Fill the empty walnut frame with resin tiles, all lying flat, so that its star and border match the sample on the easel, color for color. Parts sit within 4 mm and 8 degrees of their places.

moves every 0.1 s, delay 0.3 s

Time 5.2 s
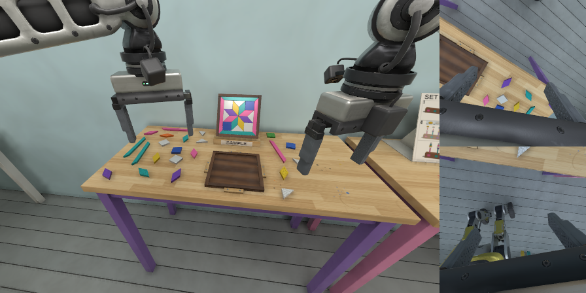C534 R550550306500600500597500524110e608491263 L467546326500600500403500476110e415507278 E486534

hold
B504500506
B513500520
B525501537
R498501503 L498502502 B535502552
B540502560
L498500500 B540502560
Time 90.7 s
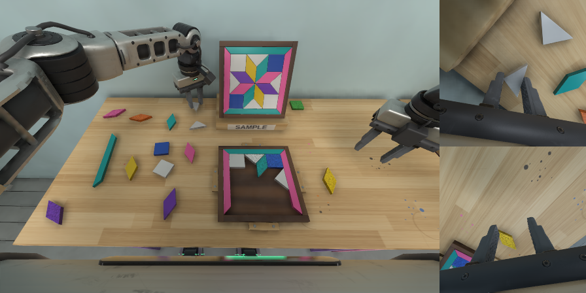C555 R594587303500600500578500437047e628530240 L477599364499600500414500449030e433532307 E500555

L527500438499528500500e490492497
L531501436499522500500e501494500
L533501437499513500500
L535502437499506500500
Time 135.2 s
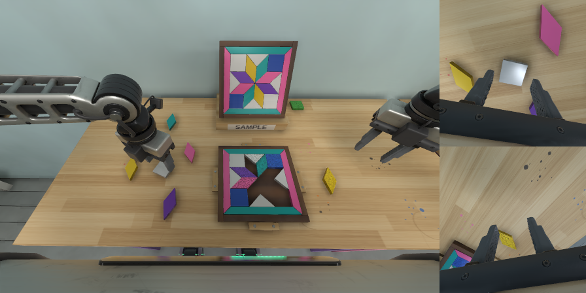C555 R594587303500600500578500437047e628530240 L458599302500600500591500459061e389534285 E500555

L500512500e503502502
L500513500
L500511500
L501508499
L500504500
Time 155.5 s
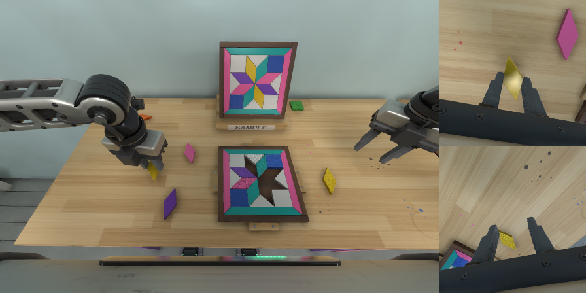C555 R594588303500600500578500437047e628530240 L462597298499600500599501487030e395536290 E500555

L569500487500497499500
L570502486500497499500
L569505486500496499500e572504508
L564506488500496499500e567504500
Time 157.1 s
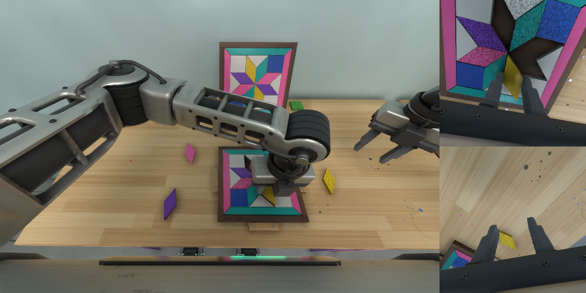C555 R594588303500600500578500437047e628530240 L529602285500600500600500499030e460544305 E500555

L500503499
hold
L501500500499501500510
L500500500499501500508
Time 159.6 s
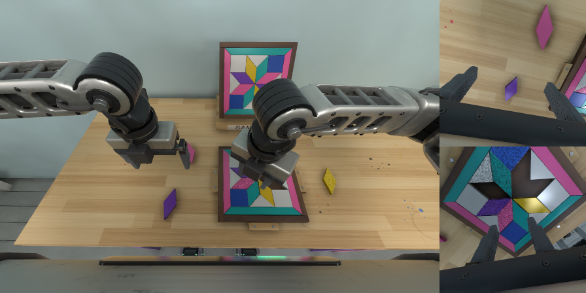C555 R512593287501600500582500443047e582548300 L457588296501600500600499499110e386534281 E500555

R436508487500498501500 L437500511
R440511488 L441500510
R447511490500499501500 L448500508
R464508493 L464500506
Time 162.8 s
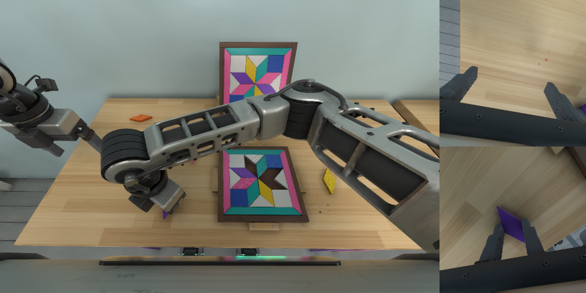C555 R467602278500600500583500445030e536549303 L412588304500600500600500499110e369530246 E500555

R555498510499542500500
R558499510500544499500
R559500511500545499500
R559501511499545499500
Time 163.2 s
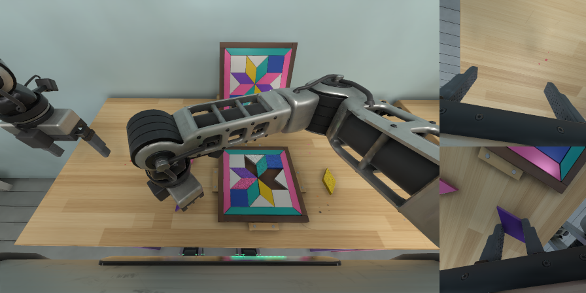C555 R484597281499600500552500415030e555551304 L412588304500600500600500499110e369530246 E500555

R559503510499545499500
R558505510500545499500
R554507510500542499500
R547507508500536499500
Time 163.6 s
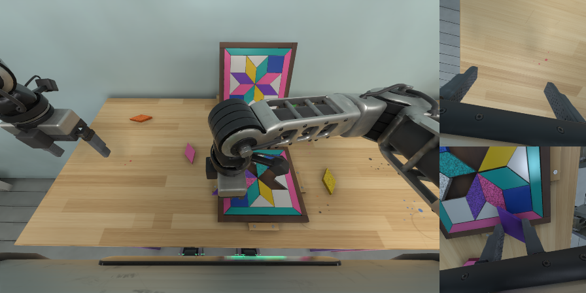C555 R509597286499600500487499401030e584553297 L412588304500600500600500499110e369530246 E500555

R532505506500524499500
R517503503500513500500 L500500500
R506502501500505500500
hold
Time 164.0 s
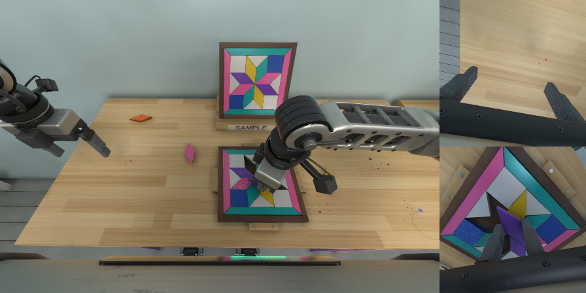C555 R531600289500600500434500425030e604552283 L412588304500600500600500499110e369530246 E500555

R500500500
hold
hold
R500502501
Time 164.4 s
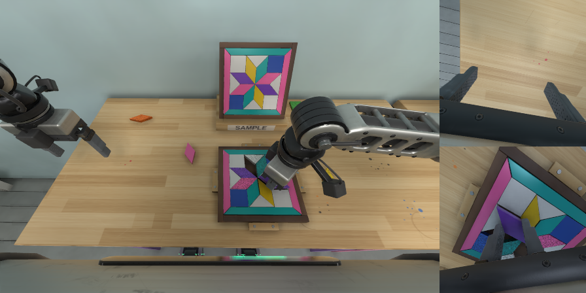C555 R534600290500600500429500430030e606551282 L412588304500600500600500499110e369530246 E500555

R500505501
R500506500
R500505500
R500504500
R500504499
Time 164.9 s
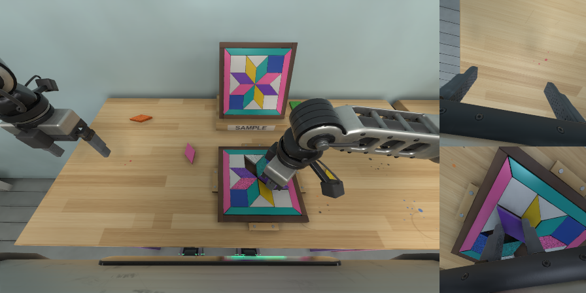C555 R534602290500600500429500430030e606552281 L412588304500600500600500499110e369530246 E500555

hold
R500501500500500500510
R500500500500500500508
hold
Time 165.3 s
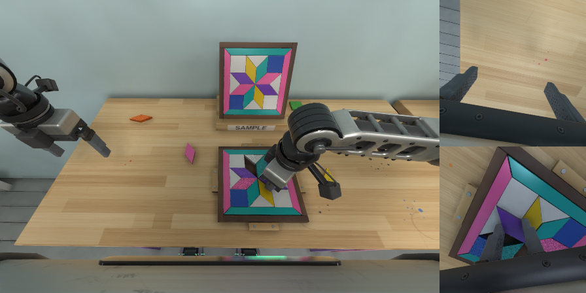C555 R534604290500600500429500430030e606553281 L412588304500600500600500499110e369530246 E500555

hold
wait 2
R500494500
R502488500500501500509
R508485501500504500500
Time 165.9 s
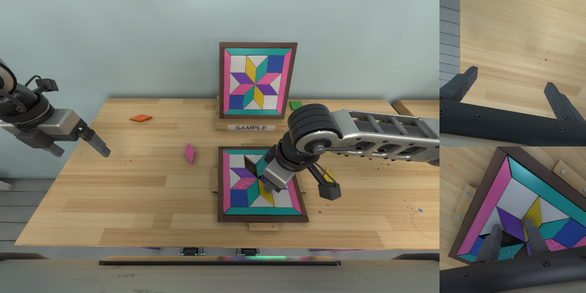C555 R534604290500600500429500430038e606553281 L412588304500600500600500499110e369530246 E500555

R518484503500508500500
R533488507500514500500
R546494511500520500500
R553501512500523500500
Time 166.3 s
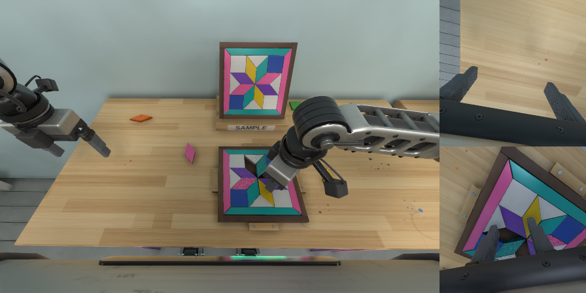C555 R537598290500600500426500433047e609549279 L412588304500600500600500499110e369530246 E500555

R555505510500524500500
R553507503500523500500
R546508496500520499500
R531506494500513499500
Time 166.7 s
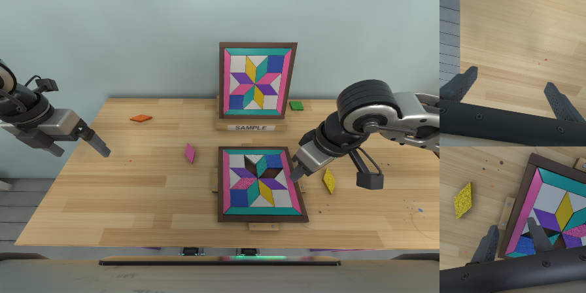C555 R557597295499600500409499458047e623541259 L412588304500600500600500499110e369530246 E500555

R516504496500507500500
R506502498
hold
hold
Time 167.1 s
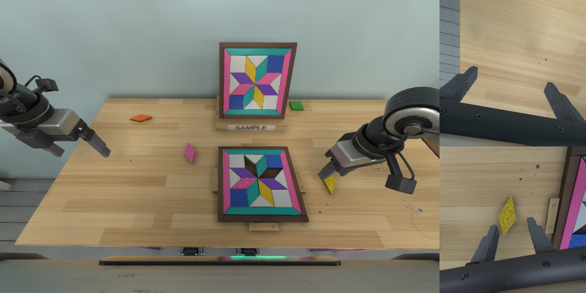C555 R574599293500600500402500482047e627535245 L412588304500600500600500499110e369530246 E500555

R500506500
R500512500
R500514500
R500512500
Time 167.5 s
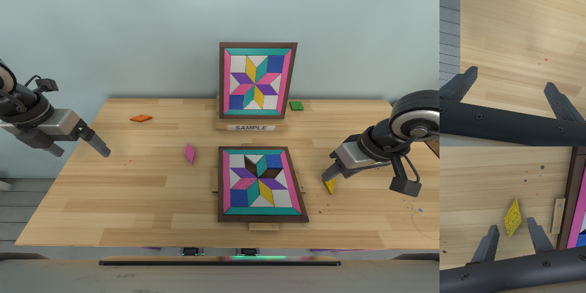C555 R575600293500600500401500484047e627535245 L412588304500600500600500499110e369530246 E500555

R500508500
R500504500
hold
hold
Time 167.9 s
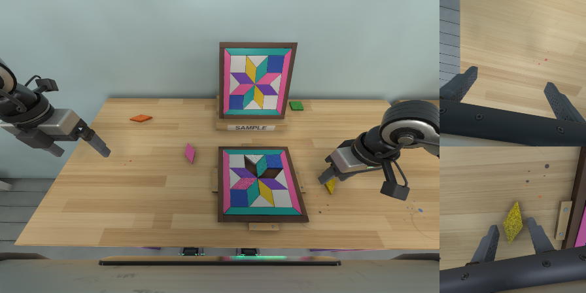C555 R575606293500600500401500484047e627536245 L412588304500600500600500499110e369530246 E500555

R500500500500500500471
hold
hold
hold
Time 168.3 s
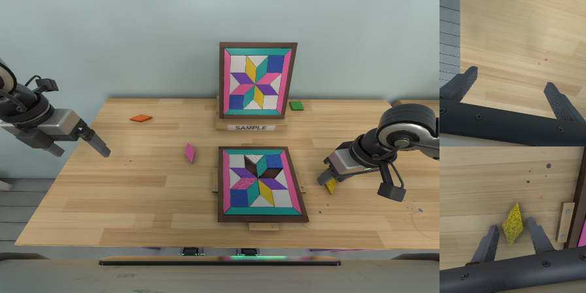C555 R575606293500600500401500484047e627536245 L412588304500600500600500499110e369530246 E500555

hold
hold
R499493500
R498486501
R492482502500498500500
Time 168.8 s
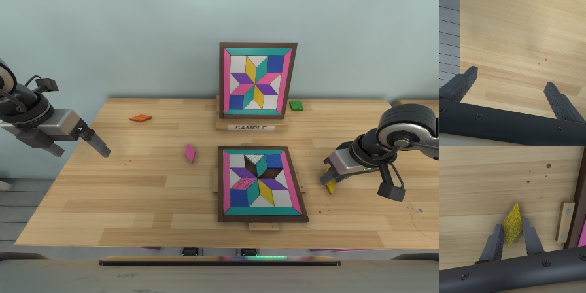C555 R575606293500600500401500484030e627536245 L412588304500600500600500499110e369530246 E500555

R483481503500494500500
R467486507500489500500
R452493509500485500500e482520550
R445498511500482500500
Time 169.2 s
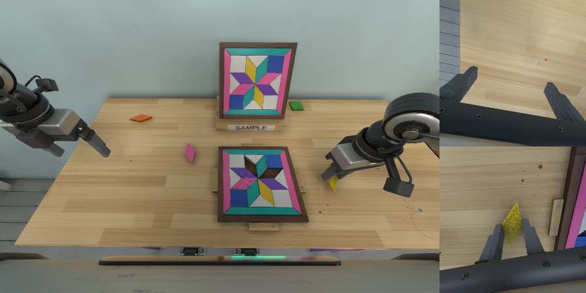C555 R571599294500600500402500479030e627536248 L412588304500600500600500499110e369530246 E500555

R443500511500481500500
R443503511500481500500
R443504511500481500500
R446506510500483501500
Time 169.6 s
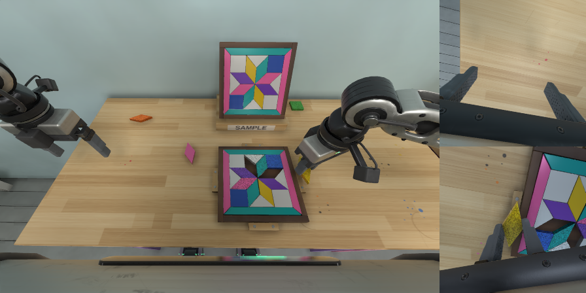C555 R548597298500600500411500455030e615546272 L412588304500600500600500499110e369530246 E500555

R453507509500485501500
R468505506500489501500
R483502503501494501500
R494501501
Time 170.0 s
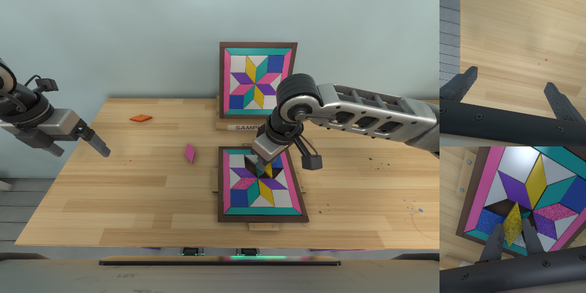C555 R525600303500600499425500434030e596553290 L412588304500600500600500499110e369530246 E500555

R499500500500500500500
hold
R500500500
hold
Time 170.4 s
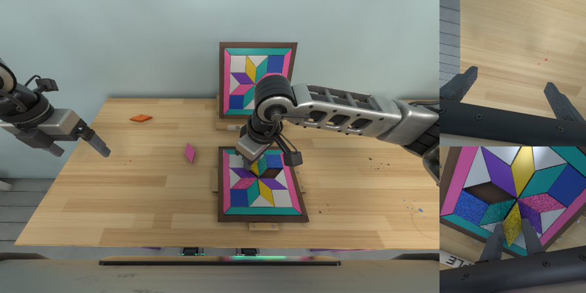C555 R521600304500600500429500430030e592554292 L412588304500600500600500499110e369530246 E500555

R500503500
R500505500
R500505500
R500505500
R500504500
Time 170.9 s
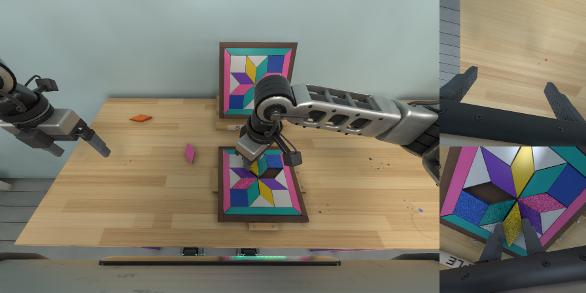C555 R521601304500600500429500430030e592554292 L412588304500600500600500499110e369530246 E500555

R500504500
hold
R500501500500500500510
R500500500500500500508
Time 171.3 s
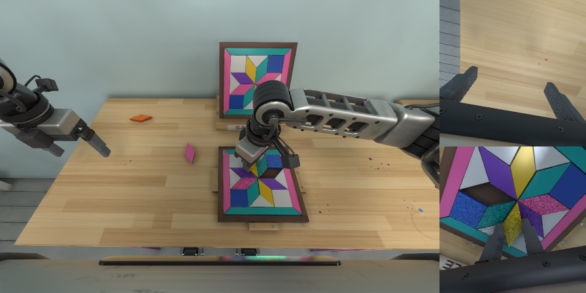C555 R521603304500600500429500430030e592555292 L412588304500600500600500499110e369530246 E500555

hold
hold
hold
hold
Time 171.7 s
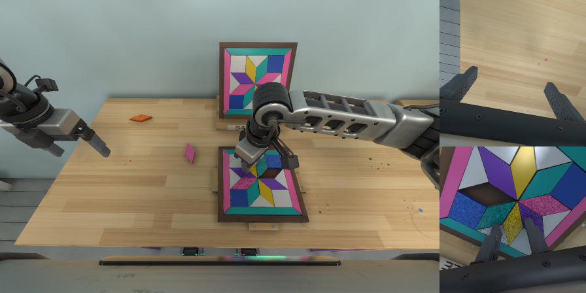C555 R521604304500600500429500430038e592555292 L412588304500600500600500499110e369530246 E500555

R500494500
R499488501500500500509
R491484503500501500500
R480484505500502500500
R463488510500503500500e464495520
R448494515500504500500e449495523
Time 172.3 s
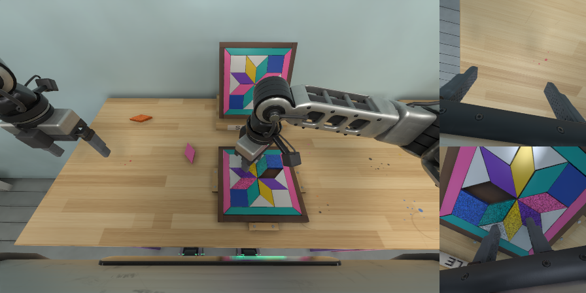C555 R519599304500600500428499430047e590553294 L412588304500600500600500499110e369530246 E500555

R440501517500504500500
R438505517500505500500
R441508516501505500500
R448508515501504500500
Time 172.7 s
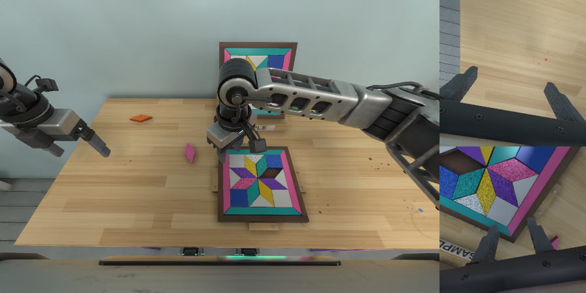C555 R499596310500600499425499434047e570552302 L412588304500600500600500499110e369530246 E500555

R465506510
R481504505501501501500
R493502503
hold
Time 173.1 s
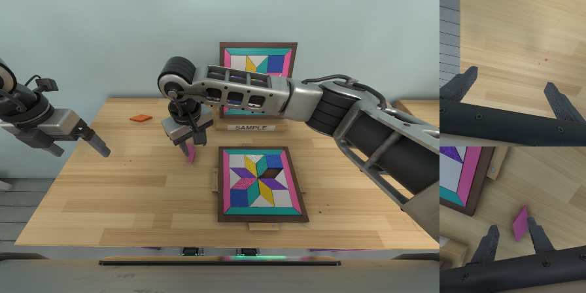C555 R477599316501600499421500438047e548551304 L412588304500600500600500499110e370530246 E500555

hold
hold
R500507500
R500513500
R500514501
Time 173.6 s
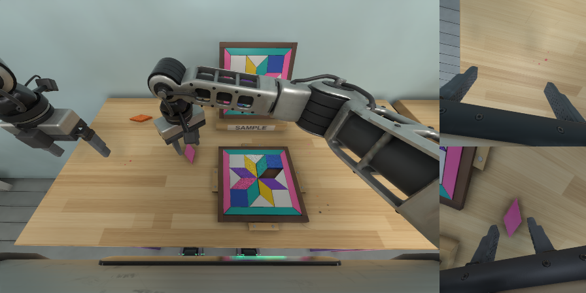C555 R475600316500600500421500439047e546551304 L412588304500600500600500499110e369530246 E500555

R500512501
R500508500
R500504500
hold
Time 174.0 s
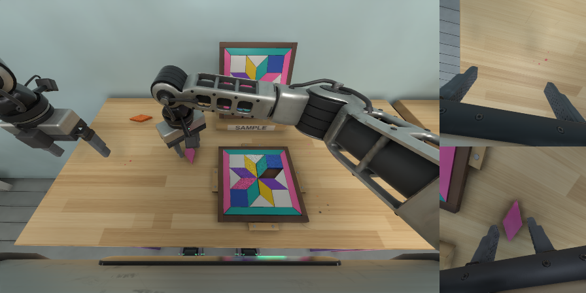C555 R475605317500600500421500439047e546553303 L412588304500600500600500499110e369530246 E500555

hold
R500500500500500500471
hold
hold
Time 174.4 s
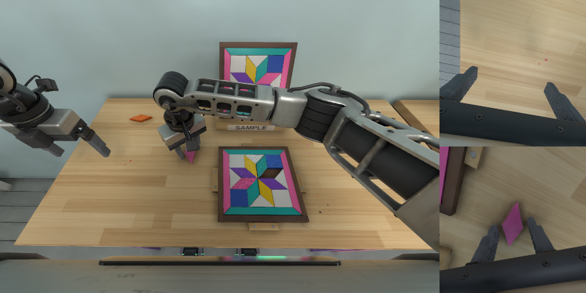C555 R475606317500600500421500439047e546554303 L412588304500600500600500499110e369530246 E500555

hold
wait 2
R500494500
R502487499500501500500
R509481497500506500500
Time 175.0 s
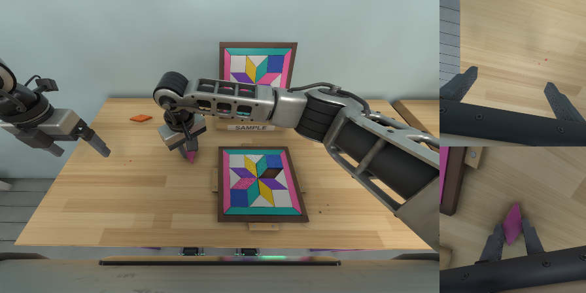C555 R475606317500600500421500439030e546554303 L412588304500600500600500499110e369530246 E500555

R519481494500514500500
R537486489500526500500
R552493484499536500500e551500498
R560498481499542500500e559501492
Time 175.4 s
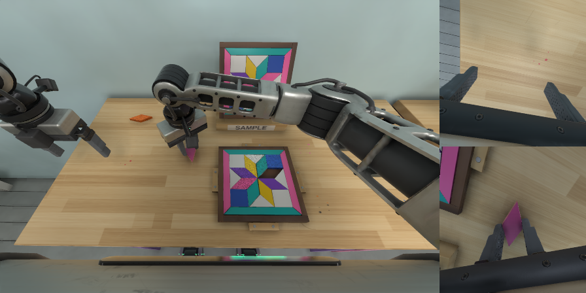C555 R477601316500600500419500442030e548552304 L412588304500600500600500499110e369530246 E500555

R563500480499544499500
R564503480499545499500
R563505480499545499500
R559507481499542499500
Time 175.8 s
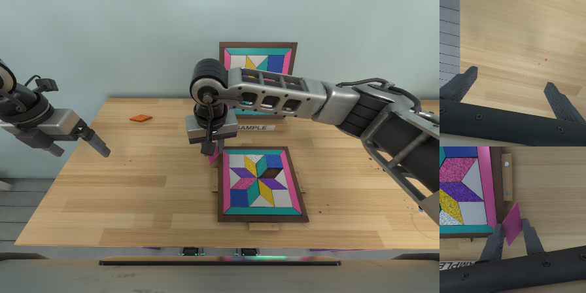C555 R501597309499600501400499496030e575553300 L412588304500600500600500499110e369530246 E500555

R552507483499536499500
R536506489499525500500
R519503494500514500500
R507502498
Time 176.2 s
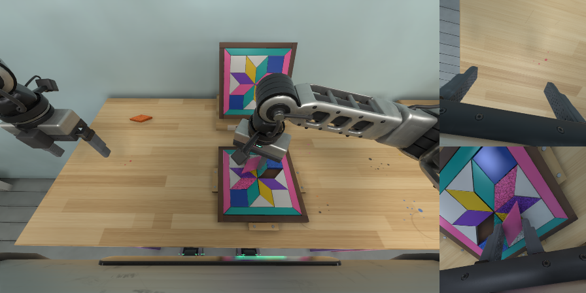C555 R527599300500600500418500557030e600555286 L412588304500600500600500499110e369530246 E500555

hold
hold
hold
R500501500
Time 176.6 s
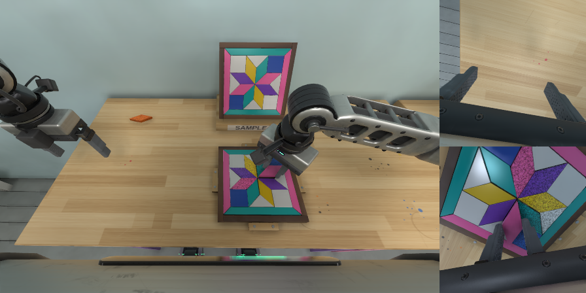C555 R534601298500600500430500571030e604555282 L412588304500600500600500499110e369530246 E500555

R500503500
R500505500
R500506500
R500505500
R501504500
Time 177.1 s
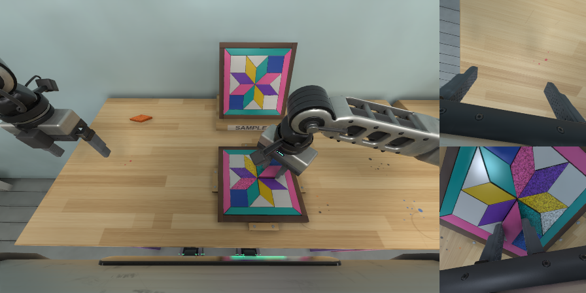C555 R534602298500600500430500571030e604555282 L412588304500600500600500499110e369530246 E500555

hold
R501501500
R500500500500500500510
R500500500500500500508
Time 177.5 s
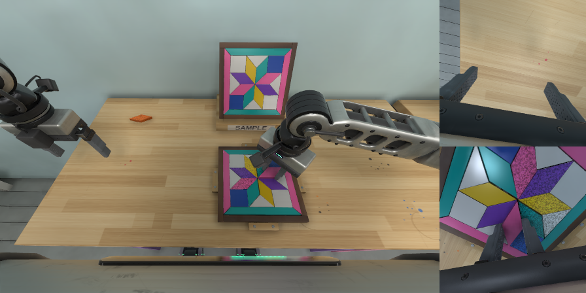C555 R535604298500600500430500571030e604556281 L412588304500600500600500499110e369530246 E500555

hold
hold
hold
hold
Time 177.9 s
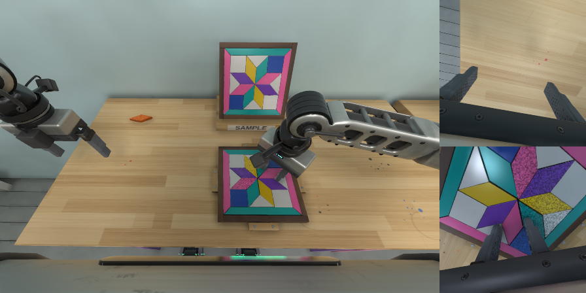C555 R535604298500600500430500571038e605556281 L412588304500600500600500499110e369530246 E500555

R500490500
R501480501500500500540
R508472502500500500540
R517468502500500500540
R532471503500500500540
R545478506499500500532
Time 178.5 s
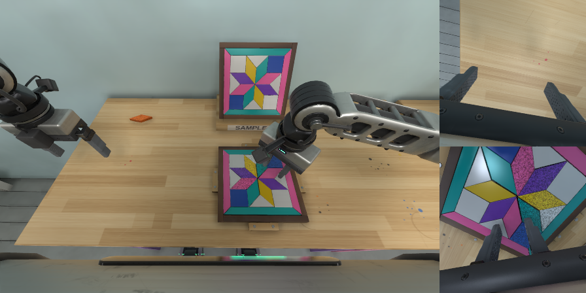C555 R536596299500600500430500571068e606553281 L412588304500600500600500499110e369530246 E500555

R553483507
R555486507
R551488506
R545489506
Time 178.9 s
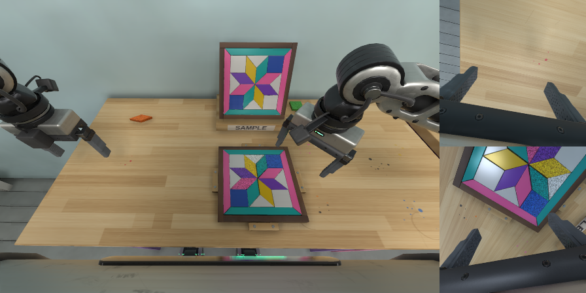C555 R554585301499600500430500571110e618544269 L412588304500600500600500499110e369530246 E500555

R531492504
R516496502
R506499501
hold
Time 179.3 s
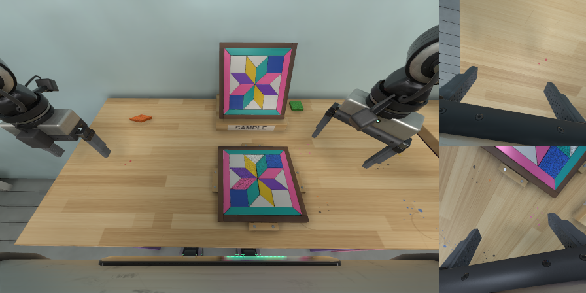C555 R573581303499600500430500571110e625536254 L412588304500600500600500499110e369530246 E500555

R500500500
hold
hold
hold
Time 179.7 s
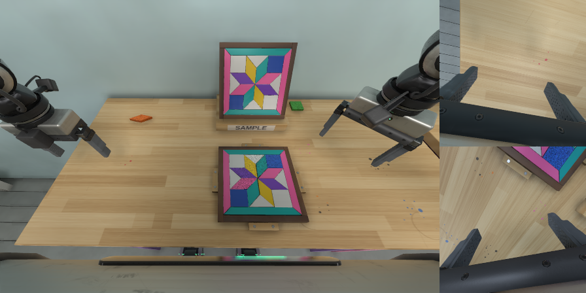C555 R575580303500600500430500571110e626536253 L412588304500600500600500499110e369530246 E500555

hold
hold
hold
hold
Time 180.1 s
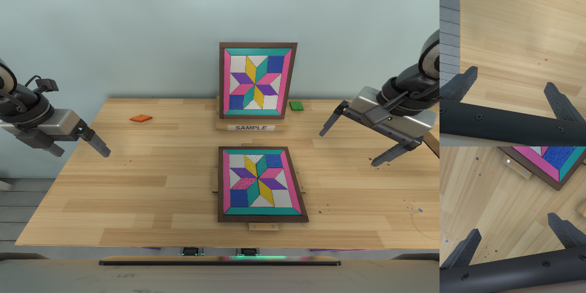C555 R575580303500600500430500571110e626536253 L412588304500600500600500499110e369530246 E500555

hold
hold
hold
hold
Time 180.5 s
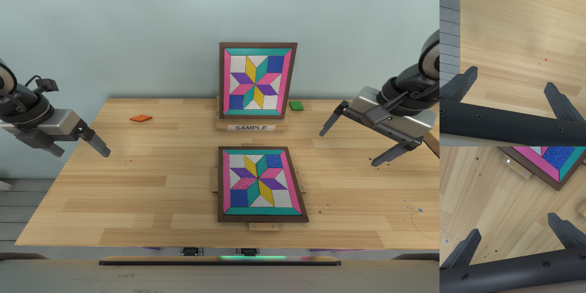C555 R575580303500600500430500571110e626536253 L412588304500600500600500499110e369530246 E500555

done
